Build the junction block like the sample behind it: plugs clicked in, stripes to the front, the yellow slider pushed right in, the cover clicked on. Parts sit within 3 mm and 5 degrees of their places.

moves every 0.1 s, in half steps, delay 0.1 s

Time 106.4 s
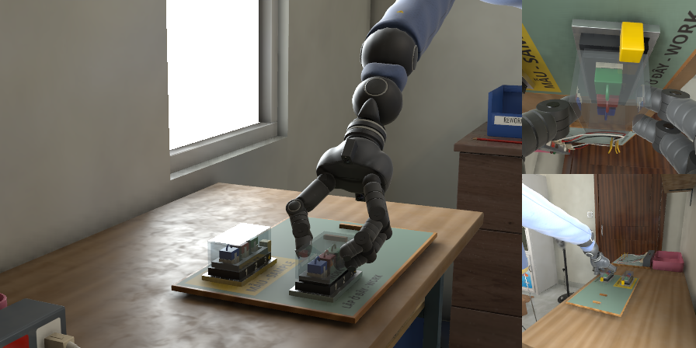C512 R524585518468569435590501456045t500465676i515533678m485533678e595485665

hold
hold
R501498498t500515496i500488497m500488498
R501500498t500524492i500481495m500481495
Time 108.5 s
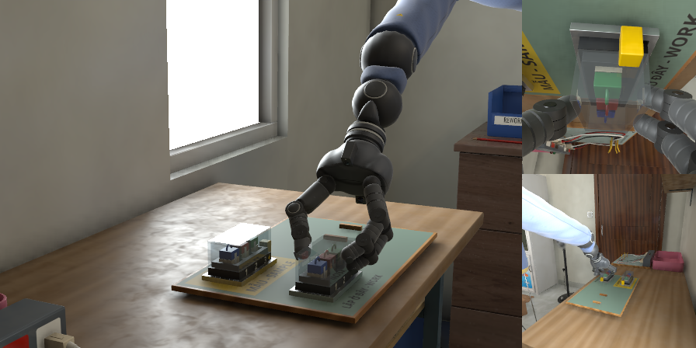C512 R524586518468568434590500456051t500462676i515536678m485536678e595487666

Ri500502500
hold
Rt500496500i500504500m500504499
R502492501e502494501
R505486506i500504500m500504500e507486504
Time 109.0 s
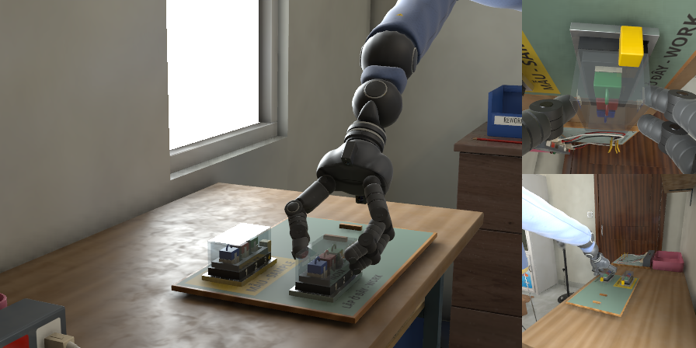C512 R524586518468568434590501456058t500459676i515540678m485540678e595487666

R510472514e516482516
R514460523
R518444535
R522434543503500499500
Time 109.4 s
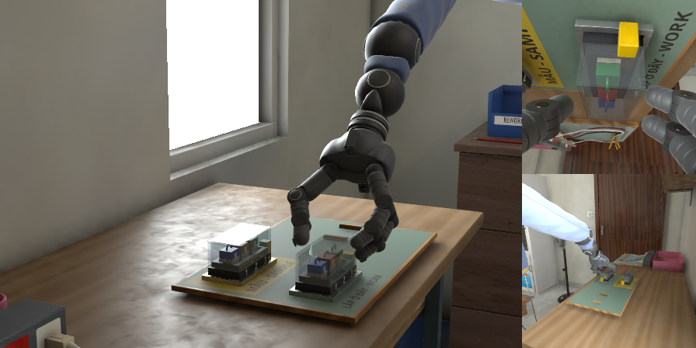C512 R526581521468568434590501456065t500456676i515543678m485544678e598483669

R528426551e554448542
R529424555503500497500e559444544
R527426553503498497500e558452542
R523436547e552464535
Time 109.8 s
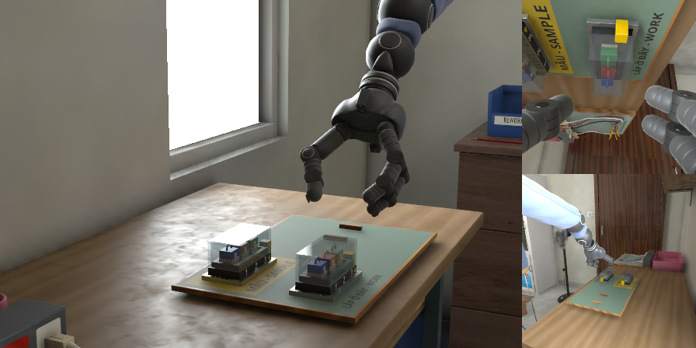C512 R531566532468569435590501456065t500456676i515543678m485544678e609472677

R517456533503500499500
R510470520503500499500
hold
hold
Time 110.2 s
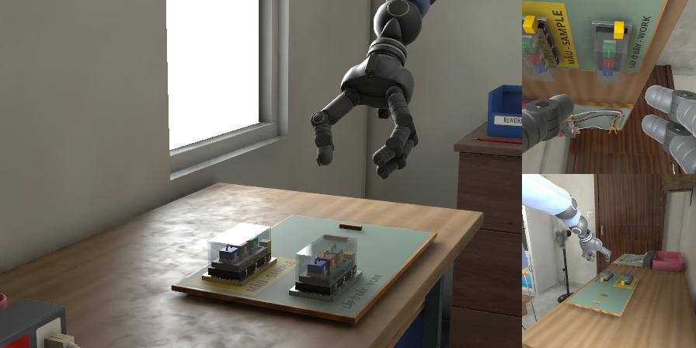C512 R535556539469570436590500456065t500456676i515543678m485544678e618466683

R501498496
hold
hold
hold
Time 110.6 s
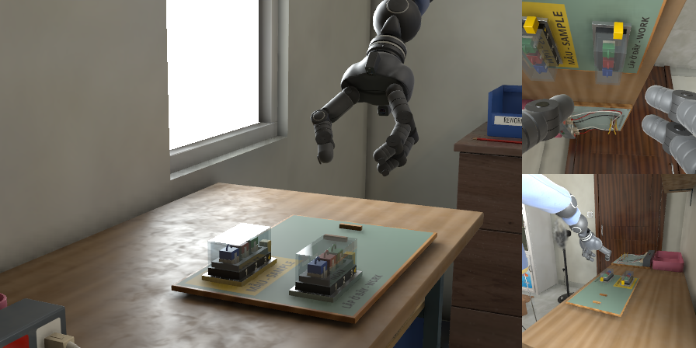C512 R535556540469571436590500456065t500456676i515543678m485544678e618465683

R501498498
hold
hold
hold
